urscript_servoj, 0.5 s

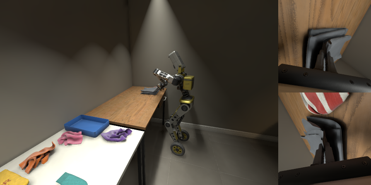R joints 86 79 -108 123 -139 27 -35, 471 -253 894, 69 35 -63, -63 -13 -76, 6. L joints 110 -9 -126 111 -133 74 53, 432 -58 894, 77 -5 -64, 64 13 76, 6. Torso joints 378. Base. Camera -311 1650 1430, 51 -81 -29, -85 -52 -3
servoj([1.4987, 1.3724, -1.8894, 2.1496, -2.4210, 0.4777, -0.6102]) # right
rq_move(240) # right
servoj([1.9199, -0.1537, -2.1994, 1.9425, -2.3127, 1.2980, 0.9264]) # left
rq_move(240) # left
set_torso([0.378])
set_base([0.000, 0.000, 0.0000])

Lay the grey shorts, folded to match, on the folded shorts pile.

servoj([1.4151, 1.4139, -1.8722, 2.1924, -2.6218, 0.4355, -0.4796]) # right
rq_move(245) # right
servoj([1.8661, -0.1822, -2.2011, 1.9714, -2.3682, 1.3998, 0.9731]) # left
rq_move(244) # left
